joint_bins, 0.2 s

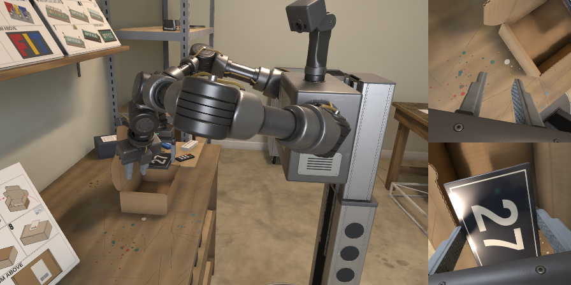R joints 108 6 -115 83 -69 21 -102, 567 -82 936, 0 0 -100, 100 -2 0, 95. L joints 114 43 -107 108 -59 12 -69, 564 219 1020, 24 -34 -91, -75 -66 5, 34. Torso joints 694. Base. Camera 292 1072 1437, 6 -94 -35, -100 -7 3

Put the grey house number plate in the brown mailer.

126 111 126 109 129 135 128 197 129 128 128 128 127 129 128 79 127 128 128 128
